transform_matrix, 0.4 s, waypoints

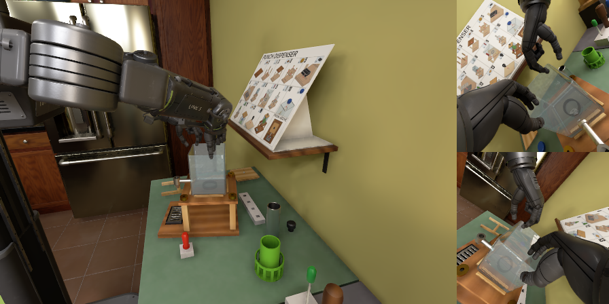R 542 -94 301, 0 14 -99, 25 96 14, 32, tips 13 17 105, 20 62 105, 5 62 106, -8 34 55, -18 33 50. L 495 14 302, 21 9 -97, -94 29 -17, 22, tips 13 -22 104, 20 -57 105, 5 -57 106, -8 -34 55, -18 -33 50. Base. Camera 412 -736 549, 26 90 -36, 96 -28 -2
right matrix: -0.968 0.252 0.003 0.542 0.250 0.958 0.141 -0.094 0.032 0.137 -0.990 0.301; gripper: 0.032; thumb: 0.013 0.017 0.105; index: 0.020 0.062 0.105; middle: 0.005 0.062 0.106; ring: -0.008 0.034 0.055; little: -0.018 0.033 0.050
left matrix: -0.268 -0.941 0.205 0.495 -0.953 0.290 0.086 0.014 -0.141 -0.173 -0.975 0.302; gripper: 0.022; thumb: 0.013 -0.022 0.104; index: 0.020 -0.057 0.105; middle: 0.005 -0.057 0.106; ring: -0.008 -0.034 0.055; little: -0.018 -0.033 0.050
base: 0.000 0.000 0.000

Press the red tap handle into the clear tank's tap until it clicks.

right matrix: -0.997 0.073 -0.004 0.489 0.073 0.996 0.050 -0.149 0.007 0.050 -0.999 0.265; gripper: 0.040; thumb: 0.013 0.013 0.105; index: 0.020 0.066 0.105; middle: 0.005 0.066 0.105; little: -0.017 0.033 0.050
left matrix: -0.520 -0.843 0.141 0.512 -0.849 0.528 0.027 0.081 -0.097 -0.106 -0.990 0.369; gripper: 0.023
